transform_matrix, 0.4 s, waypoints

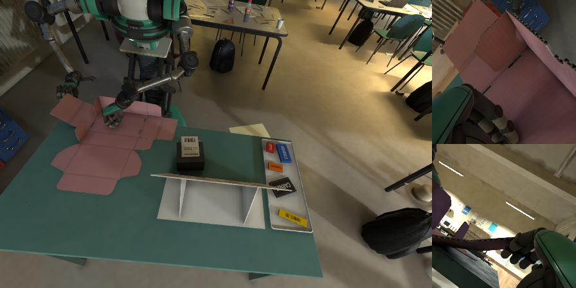R 469 -264 798, 81 29 -52, 49 17 86, 72, tips 15 3 124, 21 90 125, 4 91 125, -13 91 122, -27 89 109. L 564 -3 796, 17 0 -99, 0 100 0, 0, tips 11 -44 119, 23 -44 122, 3 -50 125, -12 -51 122, -28 -53 109. Base. Camera 1220 448 1557, -62 6 -78, -7 99 13
right matrix: -0.331 0.487 0.808 0.469 0.944 0.169 0.285 -0.264 0.002 0.857 -0.515 0.798; gripper: 0.072; thumb: 0.015 0.003 0.124; index: 0.021 0.090 0.125; middle: 0.004 0.091 0.125; ring: -0.013 0.091 0.122; little: -0.027 0.089 0.109
left matrix: -0.985 -0.003 0.171 0.564 -0.004 1.000 -0.002 -0.003 -0.171 -0.003 -0.985 0.796; gripper: 0.000; thumb: 0.011 -0.044 0.119; index: 0.023 -0.044 0.122; middle: 0.003 -0.050 0.125; ring: -0.012 -0.051 0.122; little: -0.028 -0.053 0.109
base: 0.000 0.000 0.000

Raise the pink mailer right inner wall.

right matrix: -0.394 0.548 0.738 0.468 0.919 0.232 0.318 -0.215 0.003 0.804 -0.595 0.862; gripper: 0.073; middle: 0.004 0.090 0.125; ring: -0.013 0.090 0.122; little: -0.028 0.091 0.109
left matrix: -0.985 -0.013 0.173 0.563 -0.013 1.000 0.005 -0.001 -0.173 0.003 -0.985 0.788; thumb: 0.010 -0.042 0.120; index: 0.026 -0.054 0.126; middle: 0.002 -0.052 0.126; ring: -0.012 -0.050 0.122
base: 0.000 -0.001 0.000
